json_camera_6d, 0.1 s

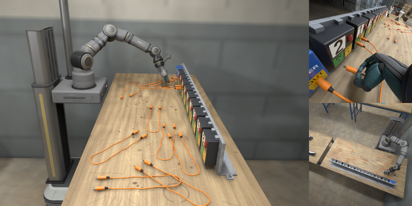R 93 -141 1647, 38 72 58, 7 61 -79, 0, tips 14 29 90, 16 44 92, 6 37 56. Base. Camera 1422, 3 -92 -40
{"arm": {"position": [0.093, -0.141, 1.647], "rotation": [0.923, -0.339, -0.183, 0.065, 0.605, -0.793], "gripper": 0.000, "thumb": [0.014, 0.029, 0.090], "index": [0.016, 0.044, 0.092], "middle": [0.006, 0.037, 0.056]}, "base": [0.000, 0.000, 0.000]}

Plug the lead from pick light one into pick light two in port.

{"arm": {"position": [0.097, -0.139, 1.649], "rotation": [0.922, -0.342, -0.183, 0.068, 0.607, -0.791], "gripper": 0.000, "thumb": [0.015, 0.032, 0.089], "index": [0.017, 0.040, 0.090], "middle": [0.006, 0.037, 0.055]}, "base": [0.000, 0.000, 0.000]}
